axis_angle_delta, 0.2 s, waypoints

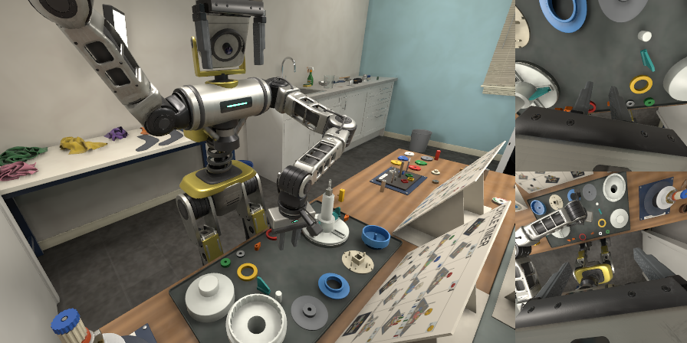R 310 -142 560, 0 0 -100, 0 -100 0, 110. L 379 -55 100, -13 6 -99, -41 -91 0, 30. Base. Camera 728 -448 578, -69 58 -44, 66 75 -3

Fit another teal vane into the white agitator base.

right position: 0.0 0.0 0.0
left position: 0.3 -2.2 -0.1; rotation: -0.04 -0.03 1.00 9.0
base: 0.0 0.0 0.0
